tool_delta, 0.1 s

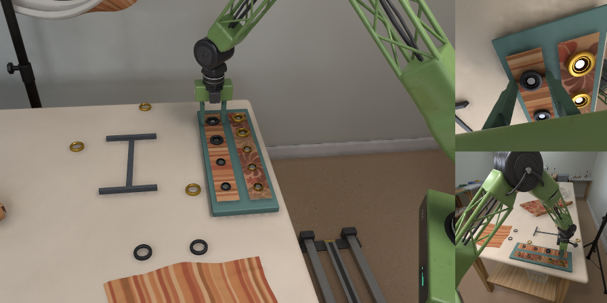R -17 754 1099, 0 100 0, 99 0 14, 53. Base. Camera 784, 2 62 78, 100 -4 0

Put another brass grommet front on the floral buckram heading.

R501497493500500500502 B500500500
